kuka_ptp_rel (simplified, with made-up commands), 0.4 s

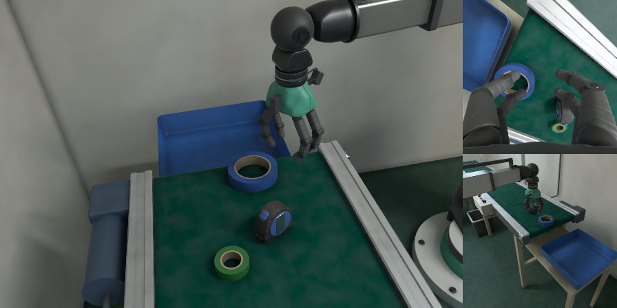R joints 37 160 131 0 -90 -117, 668 -459 838, -1 0 -100, 17 98 0, 56, tips 18 -39 146, 18 33 146, -18 33 146, -18 -33 146. Torso joints 754. Camera 1265 -134 1353, -61 -49 -62, -58 81 -7

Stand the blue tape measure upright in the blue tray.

PTP_REL {A1 -5.05, A2 26.4, A3 27.0, A4 0.03, A5 0.12, A6 7.84}
GRIP(64.6)
SET_thumb({thumb_x 0.0, thumb_y -8.0, thumb_z 0.6})
SET_index({index_x 0.0, index_y 16.0, index_z 2.0})
SET_middle({middle_x 0.0, middle_y 16.0, middle_z 2.0})
SET_ring({ring_x 0.0, ring_y -16.0, ring_z 2.0})
